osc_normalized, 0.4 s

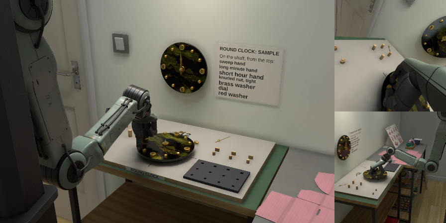R 573 -89 900, 1 0 -100, 100 7 1, 7, tips 22 37 129, 24 75 131, 7 53 89, -13 49 79. Base. Camera -572 -467 1517, 90 22 -38, 23 -97 -2

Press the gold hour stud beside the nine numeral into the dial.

[0.000, 0.000, 0.000, 0.000, 0.000, 0.000, 0.99, -0.001, 0.025, 0.000, 0.007, -0.035, -0.006, 0.000, 0.000, 0.000, 0.000, 0.000, 0.000, 0.000, 0.000, 0.000]
